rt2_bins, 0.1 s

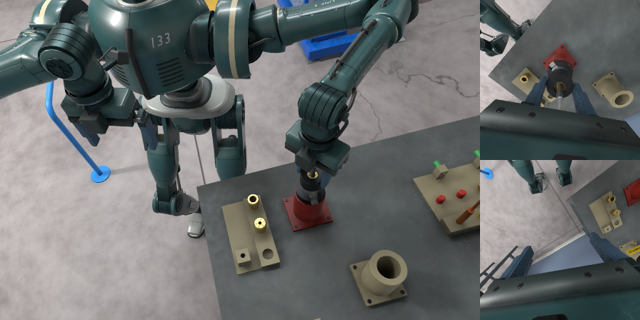R 350 33 300, 0 0 -100, 0 100 0, 110. L 320 398 179, -1 1 -100, 53 85 0, 50. Base. Camera 709 359 810, -54 -16 -83, -14 99 -9

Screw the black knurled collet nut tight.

0 128 128 128 128 128 128 0 128 128 128 127 128 82 151 128 128 128
